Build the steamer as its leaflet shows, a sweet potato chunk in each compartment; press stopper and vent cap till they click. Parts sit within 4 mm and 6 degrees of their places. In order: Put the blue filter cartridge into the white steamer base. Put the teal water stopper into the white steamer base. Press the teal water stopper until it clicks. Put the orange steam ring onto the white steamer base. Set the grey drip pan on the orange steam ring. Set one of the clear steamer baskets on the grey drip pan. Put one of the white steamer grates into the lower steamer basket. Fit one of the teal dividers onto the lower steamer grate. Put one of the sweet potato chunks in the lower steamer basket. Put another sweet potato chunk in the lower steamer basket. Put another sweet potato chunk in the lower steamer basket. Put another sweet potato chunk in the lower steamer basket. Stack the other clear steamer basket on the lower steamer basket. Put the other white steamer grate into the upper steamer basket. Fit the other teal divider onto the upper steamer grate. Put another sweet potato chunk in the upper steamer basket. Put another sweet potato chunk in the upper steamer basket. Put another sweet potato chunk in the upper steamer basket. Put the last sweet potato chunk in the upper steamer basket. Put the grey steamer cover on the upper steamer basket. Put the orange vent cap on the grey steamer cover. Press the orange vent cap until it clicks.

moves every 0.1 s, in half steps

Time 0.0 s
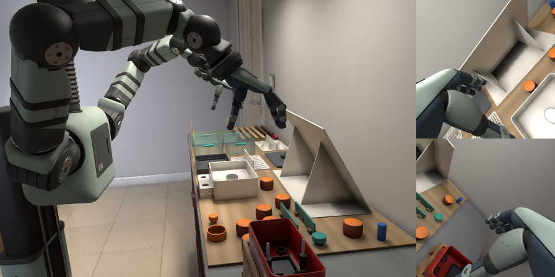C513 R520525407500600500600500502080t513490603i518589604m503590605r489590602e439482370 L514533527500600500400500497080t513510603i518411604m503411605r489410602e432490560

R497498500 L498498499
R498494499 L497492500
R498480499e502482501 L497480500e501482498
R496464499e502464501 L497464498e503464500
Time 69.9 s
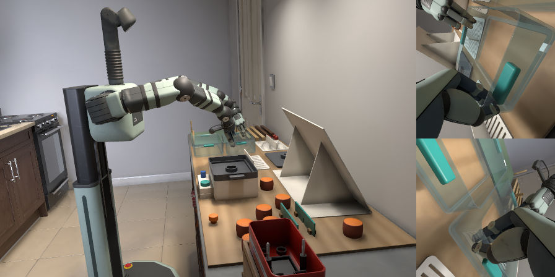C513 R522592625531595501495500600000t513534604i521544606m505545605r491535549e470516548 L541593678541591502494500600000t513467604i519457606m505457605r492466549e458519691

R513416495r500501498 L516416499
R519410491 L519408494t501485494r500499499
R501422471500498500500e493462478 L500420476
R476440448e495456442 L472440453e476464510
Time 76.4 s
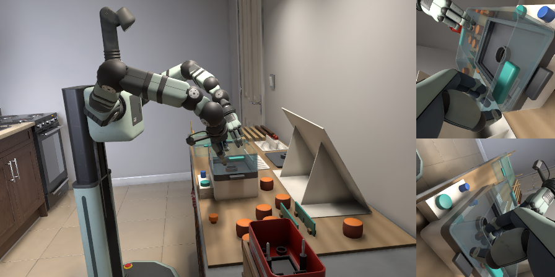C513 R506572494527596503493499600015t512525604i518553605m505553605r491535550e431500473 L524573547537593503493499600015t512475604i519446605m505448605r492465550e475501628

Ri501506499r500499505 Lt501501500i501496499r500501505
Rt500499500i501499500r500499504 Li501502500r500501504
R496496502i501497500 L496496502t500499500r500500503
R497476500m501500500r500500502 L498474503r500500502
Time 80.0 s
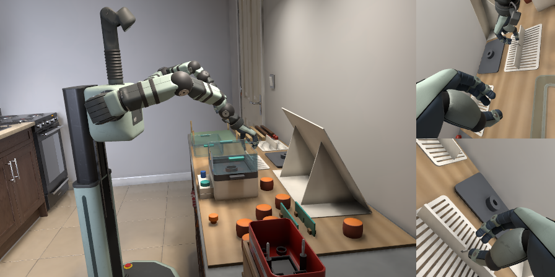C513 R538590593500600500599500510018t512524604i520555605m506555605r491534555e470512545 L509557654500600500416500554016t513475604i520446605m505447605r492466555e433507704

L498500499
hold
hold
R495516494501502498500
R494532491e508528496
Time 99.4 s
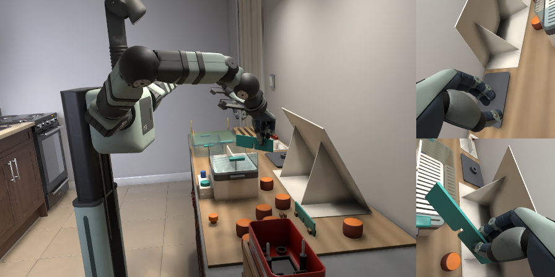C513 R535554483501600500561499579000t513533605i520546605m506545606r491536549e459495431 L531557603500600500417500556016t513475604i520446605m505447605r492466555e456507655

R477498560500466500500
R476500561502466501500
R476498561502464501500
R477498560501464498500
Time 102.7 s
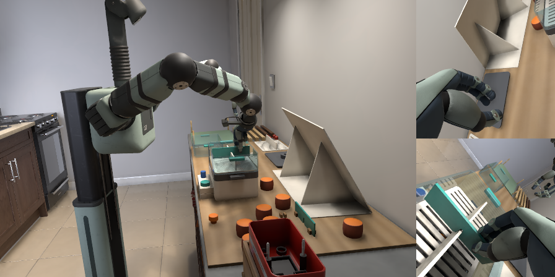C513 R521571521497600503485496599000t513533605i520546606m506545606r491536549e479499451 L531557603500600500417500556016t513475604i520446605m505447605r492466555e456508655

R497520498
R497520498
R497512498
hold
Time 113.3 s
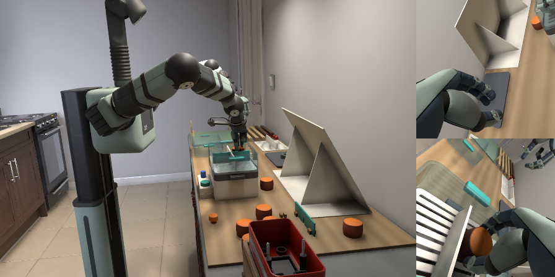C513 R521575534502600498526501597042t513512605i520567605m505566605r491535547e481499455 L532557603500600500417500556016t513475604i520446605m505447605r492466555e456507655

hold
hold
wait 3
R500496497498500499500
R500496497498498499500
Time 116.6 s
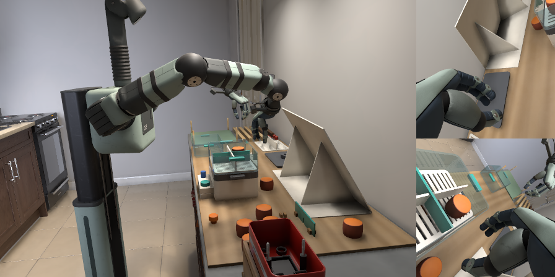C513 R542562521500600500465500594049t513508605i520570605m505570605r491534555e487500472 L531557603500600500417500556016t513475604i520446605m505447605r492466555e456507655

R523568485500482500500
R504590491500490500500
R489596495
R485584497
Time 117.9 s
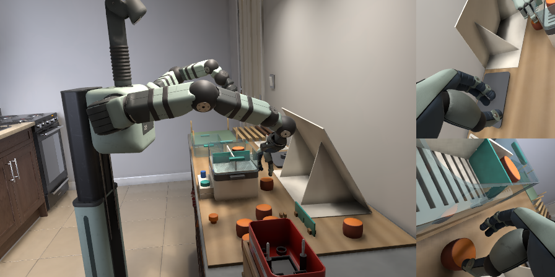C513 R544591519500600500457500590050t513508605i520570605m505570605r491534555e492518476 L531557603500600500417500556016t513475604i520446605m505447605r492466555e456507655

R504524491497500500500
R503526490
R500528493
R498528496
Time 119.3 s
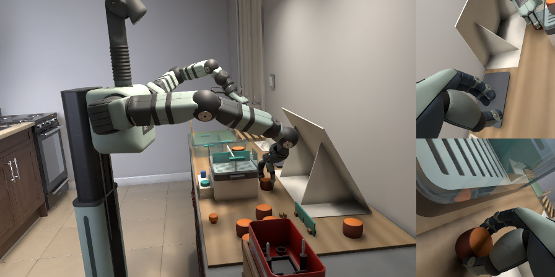C513 R545600517500600499456501590045t513511605i520568605m505568606r491534555e493525478 L532557603500600500417500556016t513475604i520446605m505447605r492466555e456507655

R497498498t500499500i500499500m500499500
Rt500505499i500499500m500499499r500500499
Rt500510499i499497500m500497499r500500497
Rt501512499i499496500m500495499
Rt501510499i499495500r500500498
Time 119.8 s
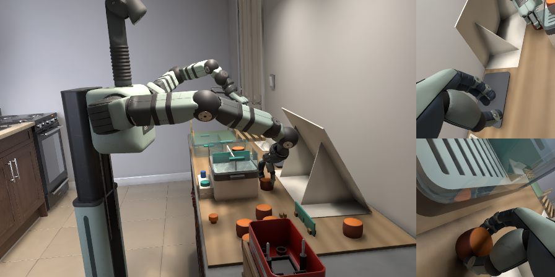C513 R545600517500600499457501590042t513513605i520568605m505567605r491534553e493525478 L532557603500600500417500556016t513475604i520446605m505447605r492466555e456507655

Rt501511498i500493499m500493499r500500498
Rr500500498
Rr500500498
R497494498r500500498
R497468498
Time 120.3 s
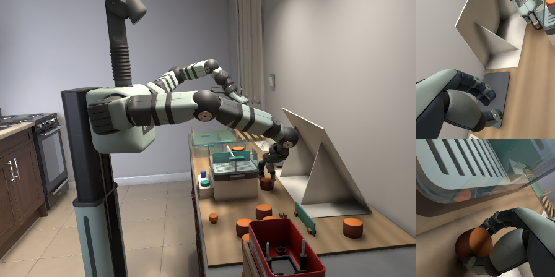C513 R545600517500600499456501590041t513512604i520566605m505566605r491534550e493525478 L532557603500600500417500556016t513475604i520446605m505447605r492466555e456507655

R497436498t501512499r500501498
R497410498500502500500
R495396497
R493392485500506500500r500501499
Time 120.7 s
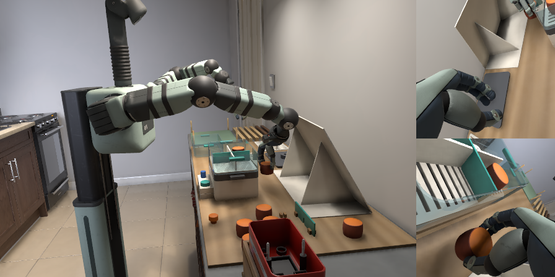C513 R545582517500600498457502590041t513512605i521566605m505566605r491535548e491512475 L531557603500600500417500556016t513475604i520446605m505447605r492466555e456507655

R492394477500510500500
R489396470502512501500
R486402461502516501500
R482422446500524500500
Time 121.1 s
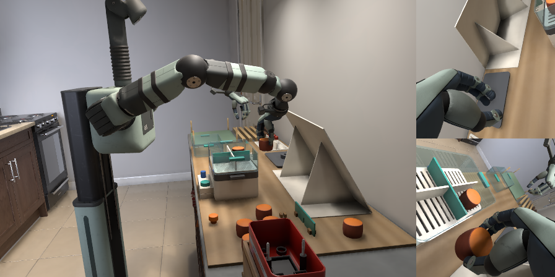C513 R543559511500600499467501594041t513512605i521566605m505566605r491536548e485498468 L532557603500600500417500556016t513475604i520446605m505447605r492466555e456507655

R478446430500530500500e463466442
R475472421502534501500
R473490417502536501500
R473500417499536502500
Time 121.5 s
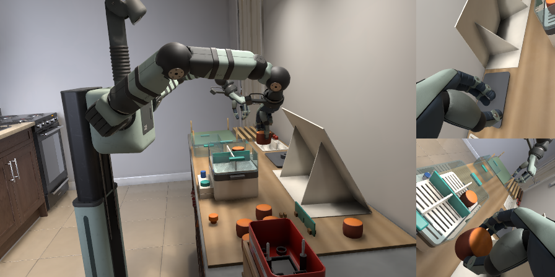C513 R539552494499600500492500600041t513512605i521566605m505566605r491536548e475492452 L531557603500600500417500556016t513475604i520446605m505447605r492466555e456507655

R475504418499536502500
R475506418500536500500
R475508418500536500500
R474508420499536502500
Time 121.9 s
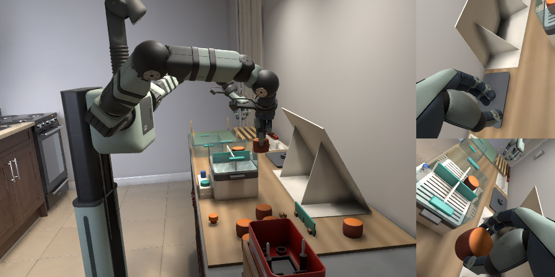C513 R534553476499600500520501598041t513512605i521566605m505566605r491536548e463492437 L531557603500600500417500556016t513475604i520446605m505447605r492466555e456508655

R474506423500534500500e454516450
R479504436500528500500
R485502452500522500500
R491502474499512502500
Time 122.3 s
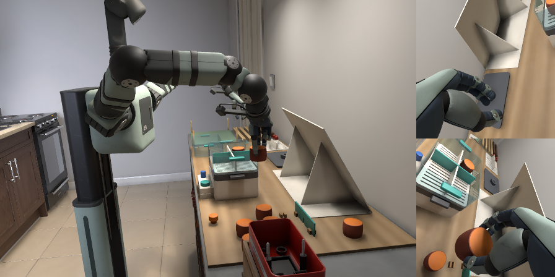C513 R530555462499600500541500591041t513512605i521566605m505566605r491536548e454494428 L531557603500600500417500556016t513475604i520446605m505447605r492466555e456507655

hold
hold
hold
hold
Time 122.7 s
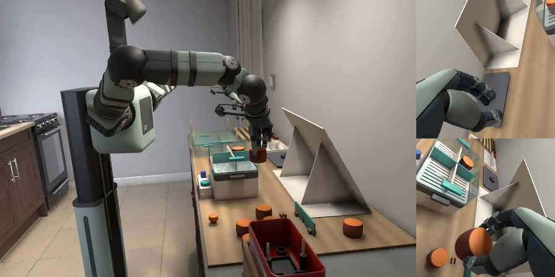C513 R530555461498600500543501591041t513512605i521566605m505566605r491536548e454494428 L532557603500600500417500556016t513475604i520446605m505447605r492466555e456507655

R496498499
B498503503
B491513514
B481526527
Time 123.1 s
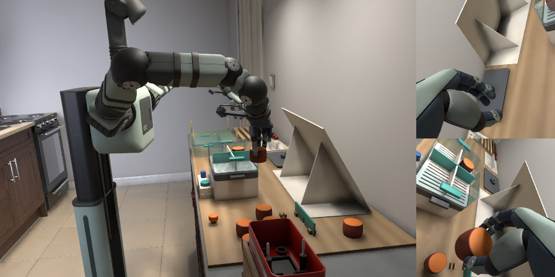C513 R530556466498600501540500592041t513512605i521566605m505566605r491536548e454494431 L528557609500600501415499553016t513475604i520446605m505447605r492466555e452507659

B474535537
B471540543
B471539542
B476532535
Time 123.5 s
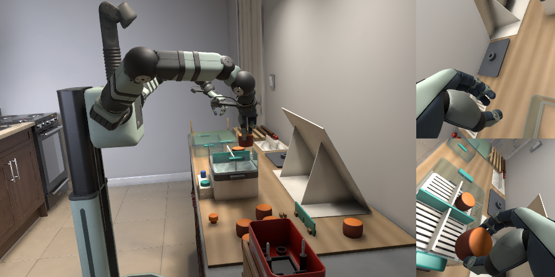C513 R525554504499600499528501596041t513512605i521566605m505566605r491536548e455494455 L505557645500600499409501542016t513475604i520446605m505447605r492466555e425508681

B485521523
hold
hold
hold
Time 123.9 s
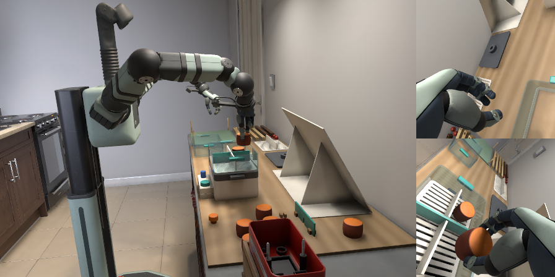C513 R525555508498600500526501597041t513512605i521566605m505566605r491536548e456495463 L501557648500600500408500540016t513475604i520446605m505447605r492466555e417507686

hold
R489490512500500497500
hold
hold
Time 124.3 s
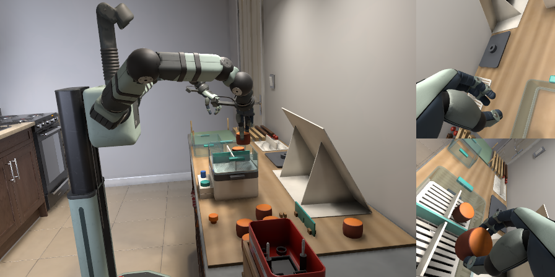C513 R524554509499600500526501597041t513512605i521566605m505566605r491536548e455494462 L500557650500600500408500540016t513475604i520446605m505447605r492466555e417507687

hold
hold
hold
R496514499
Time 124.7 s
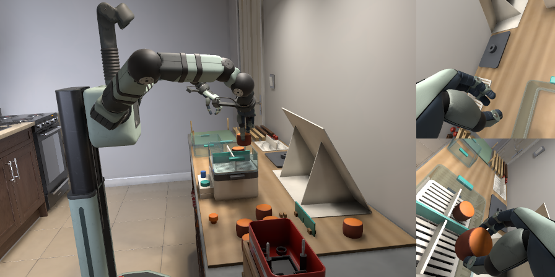C513 R525555509499600500526500597041t513512605i521566605m505566605r491536548e456494463 L501557649500600500408500540016t513475604i520446605m505447605r492466555e417507687

R493528500
R494532498
R497528498
R498518499
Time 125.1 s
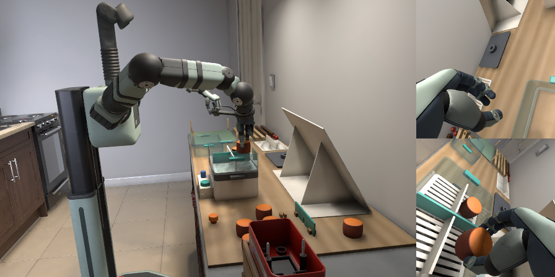C513 R524562509499600500526501597041t513512605i521566605m505566605r491536548e456497461 L501557649500600500408500540016t513475604i520446605m505447605r492466555e417507687

hold
hold
hold
hold
hold
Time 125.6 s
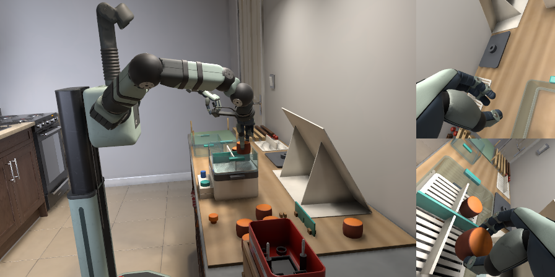C513 R524562509499600500526500597041t513512605i521566605m505566605r491536548e456498461 L501557649500600500408500540016t513475604i520446605m505447605r492466555e417507687

R496498502
hold
R497498500
Rt502512498i498494499m500495499r500500499
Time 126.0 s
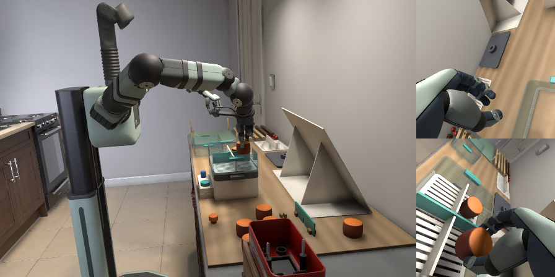C513 R524562509499600500526501597041t513512605i521566605m505566605r491536548e456497461 L501557649500600500408500540016t513475604i520446605m505447605r492466555e417507687

hold
R497502500
R497514500
R496526502498498499500
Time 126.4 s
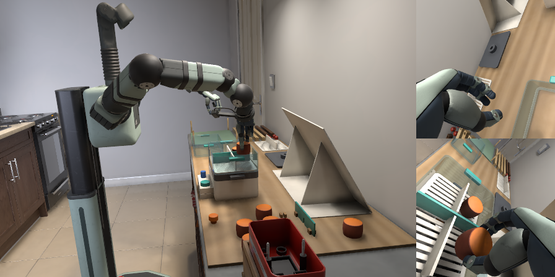C513 R524564509499600500526501597041t514512604i519567605m505566605r491536547e457498461 L501557649500600500408500540016t513475604i520446605m505447605r492466555e417507687

R497534500
R498534499501500498500
R496534499
R496528499t499512498
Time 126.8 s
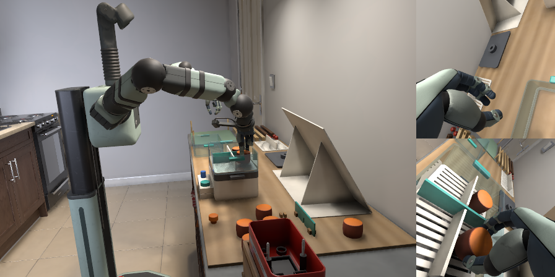C513 R524572509500600500525500597041t514512604i519567605m505566605r491536547e458501461 L501557649500600500408500540016t513475604i520446605m505447605r492466555e417507687

R497516498
hold
R497498500
hold
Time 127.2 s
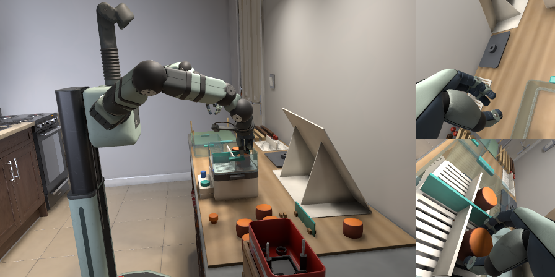C513 R524574509500600500525500597041t513512604i519567605m505566605r491536547e458502460 L501557649500600500408500540016t513475604i520446605m505447605r492466555e417507687

Rt500509499i500495500m500496499
Rt500503500i500498500m500499500
Rt500499500i500501500m500501500
hold
Rt500499500i500501500m500501500
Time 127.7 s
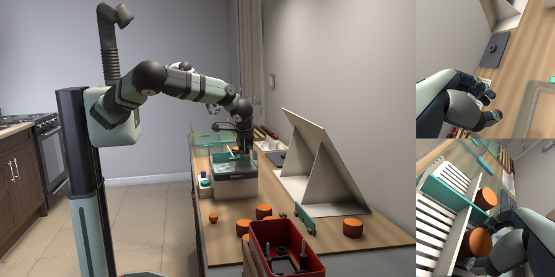C513 R524574509500600500525500597046t512510604i520568605m505568605r491536547e458502460 L501557649500600500408500540016t513475604i520446605m505447605r492466555e417507687

Ri500501500m500501500
Rt500498500i500502500m500502500
hold
R498496499r500500501
R498472499m500501500r500499504
R500446497500502500500r500498505
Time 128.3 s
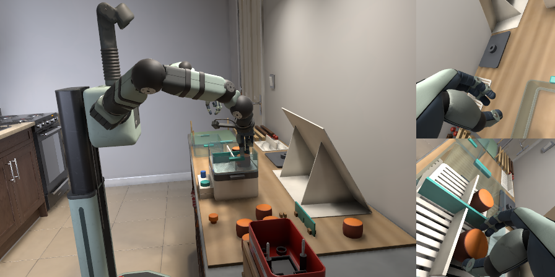C513 R524570509500600500525500597049t512508604i520570605m505570605r491535549e458501461 L501557649500600500408500540016t513475604i520446605m505447605r492466555e417507687

R501430478500510500500r500498506
R504432456500518500500r500499505
R508456434500526500500
R510484421500532500500e479510478
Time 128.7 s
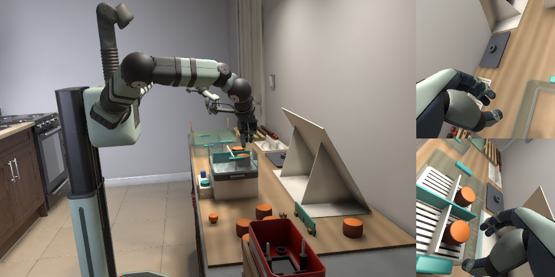C513 R526558498500600500540500591049t512508604i520570605m505570605r491534555e452497458 L501557649500600500408500540016t513475604i520446605m505447605r492466555e417507687

R510506414499534502500
R510518417499534502500
R509528418500534500500
R509536418498534499500
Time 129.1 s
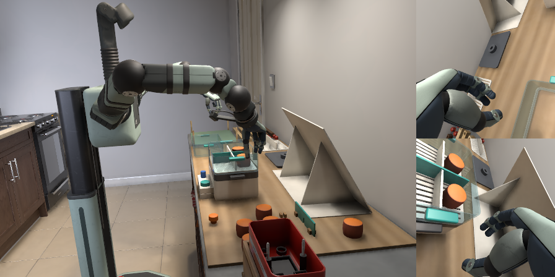C513 R529563479499600500563500578049t512508604i520570605m505570605r491534555e448501453 L501557649500600500408500540016t513475604i520446605m505447605r492466555e417507687

R509538418498534499500
R510540417498534499500
R510540417500534500500
R509542418500534500500
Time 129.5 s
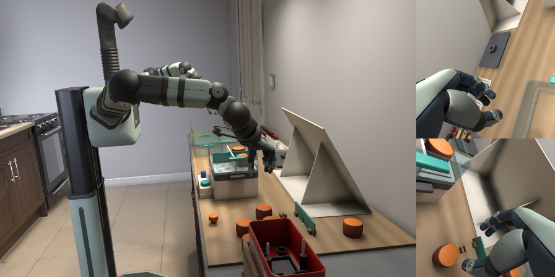C513 R532572461500600500581500559049t512508604i520570605m505570605r491534555e446507449 L501557649500600500408500540016t513475604i520446605m505447605r492466555e417507687

R510540417498536499500
R509538415498536499500
R508540417500534500500
R509540418498534499500
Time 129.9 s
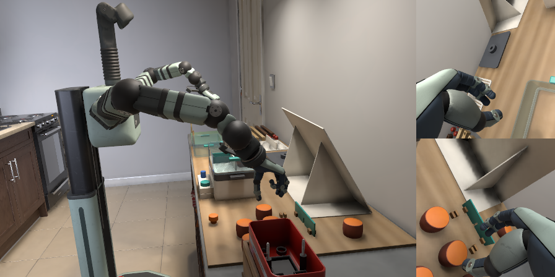C513 R535581442500600501594500535049t512508604i520570605m505570605r491534555e447513448 L501557649500600500408500540016t513475604i520446605m505447605r492466555e417507687

R509540418498534499500
R507536421498534499500
R507528436498528499500
R504520454498520499500
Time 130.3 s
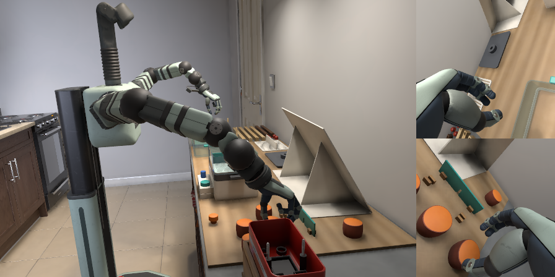C513 R538589426500600500599500512049t512508604i520570605m505570605r491534555e452519450 L501557649500600500408500540016t513475604i520446605m505447605r492466555e417507687

R502510477
R499502494
hold
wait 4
R498496503
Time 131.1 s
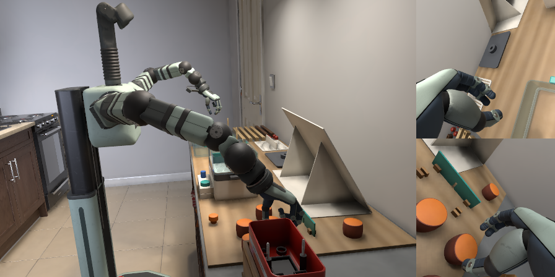C513 R538590424500600500599500510049t512508604i520570605m505570605r491534555e453520450 L501557649500600500408500540016t513475604i520446605m505447605r492466555e417507687

hold
R496498502500502500500
hold
R499498502500500500500
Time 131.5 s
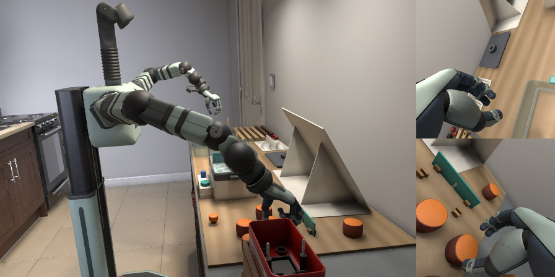C513 R538590425500600500600500509049t512508604i520570605m505570605r491534555e453520450 L501557649500600500408500540016t513475604i520446605m505447605r492466555e417507687

R497508500t500497500i500503500m500503500
R496526499i500504500m500504500
R494536498t500497500m500503500
R496536499
